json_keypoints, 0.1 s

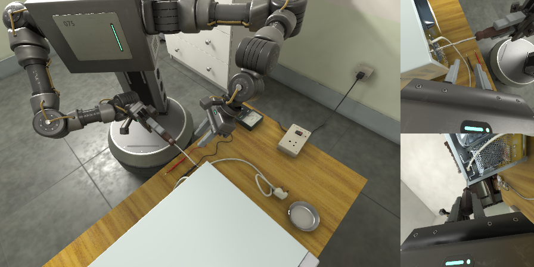R 423 241 254, 69 73 0, -14 13 -98, 22. L 454 366 268, 21 -60 -77, -97 -24 -8, 35. Camera 821 407 801, -58 -6 -81, -3 100 -6
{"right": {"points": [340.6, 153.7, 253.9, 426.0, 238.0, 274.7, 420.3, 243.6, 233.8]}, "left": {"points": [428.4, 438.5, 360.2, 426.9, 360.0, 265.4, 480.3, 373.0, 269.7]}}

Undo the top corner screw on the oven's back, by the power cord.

{"right": {"points": [343.9, 156.3, 253.5, 428.6, 241.1, 270.3, 424.6, 245.3, 238.6]}, "left": {"points": [428.9, 439.1, 359.5, 427.3, 360.5, 264.8, 480.6, 373.5, 269.1]}}
